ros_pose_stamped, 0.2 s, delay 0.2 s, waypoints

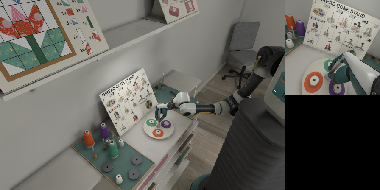R 489 -323 83, 25 18 -95, 59 -81 0, 5, tips 15 36 124, 23 53 125, 6 59 126, -10 43 56, -22 41 51. Base. Camera 750 516 941, -14 -78 -61, -99 17 1
pose: {position: {x: 0.4894, y: -0.3232, z: 0.0827}, orientation: {x: -0.939, y: -0.305, z: -0.149, w: 0.049}}
gripper: {position: 0.0051}
thumb: {thumb_x: 0.0153, thumb_y: 0.0362, thumb_z: 0.1241}
index: {index_x: 0.0233, index_y: 0.0532, index_z: 0.1249}
middle: {middle_x: 0.0059, middle_y: 0.0594, middle_z: 0.1258}
ring: {ring_x: -0.0100, ring_y: 0.0431, ring_z: 0.0555}
little: {little_x: -0.0218, little_y: 0.0415, little_z: 0.0508}
base: {forward: 0.0000, left: 0.0000, turn_left: 0.000}

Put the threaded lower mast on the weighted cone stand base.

pose: {position: {x: 0.4896, y: -0.3232, z: 0.0788}, orientation: {x: -0.939, y: -0.305, z: -0.149, w: 0.049}}
gripper: {position: 0.0046}
thumb: {thumb_x: 0.0154, thumb_y: 0.0350, thumb_z: 0.1242}
index: {index_x: 0.0233, index_y: 0.0543, index_z: 0.1249}
middle: {middle_x: 0.0060, middle_y: 0.0604, middle_z: 0.1258}
ring: {ring_x: -0.0102, ring_y: 0.0434, ring_z: 0.0553}
little: {little_x: -0.0214, little_y: 0.0415, little_z: 0.0508}
base: {forward: 0.0002, left: -0.0002, turn_left: 0.001}
